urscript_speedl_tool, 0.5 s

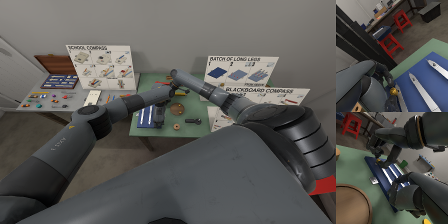R -22 676 434, -13 99 -8, -85 -15 -51, 0, tips 35 77 94, 30 110 121, 6 40 65, -13 37 60. L -64 671 291, 1 100 0, 1 0 100, 8, tips 17 -29 108, 26 -64 109, 6 -43 75, -13 -41 66. Base. Head -24 61. Camera 696, 0 88 48, 100 0 0

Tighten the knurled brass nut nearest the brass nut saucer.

speedl(in_tool([0.000, 0.000, 0.000, 0.00, 0.00, 0.00]), a=5) # right
rq_move(254) # right
set_thumb([0.000, 0.000, 0.000]) # right
set_index([0.000, 0.000, 0.000]) # right
set_middle([0.000, 0.000, 0.000]) # right
set_ring([0.000, 0.000, 0.000]) # right
speedl(in_tool([0.003, -0.005, 0.002, 0.01, 0.01, 1.10]), a=5) # left
rq_move(232) # left
set_thumb([0.000, 0.000, 0.000]) # left
set_index([0.000, 0.000, 0.000]) # left
set_middle([0.000, 0.000, 0.000]) # left
set_ring([0.000, 0.000, 0.000]) # left
set_base([0.000, 0.000, 0.000])
set_head([0.00, 0.00])
